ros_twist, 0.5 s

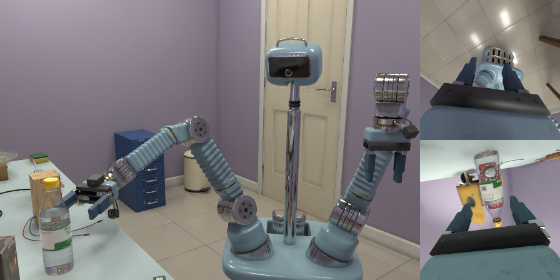R 594 -544 109, 98 -10 -14, 11 99 0, 85. L 423 203 178, 0 0 -100, 9 -100 0, 58. Camera 1373 -66 463, -96 -18 -21, -18 98 -1

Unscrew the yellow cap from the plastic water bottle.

right_twist: {linear: {x: 0.167, y: -0.007, z: -0.008}, angular: {x: 0.00, y: 0.01, z: 0.00}}
right_gripper: {position: 0.077}
left_twist: {linear: {x: 0.000, y: 0.000, z: 0.000}, angular: {x: 0.00, y: 0.00, z: 0.00}}
left_gripper: {position: 0.058}
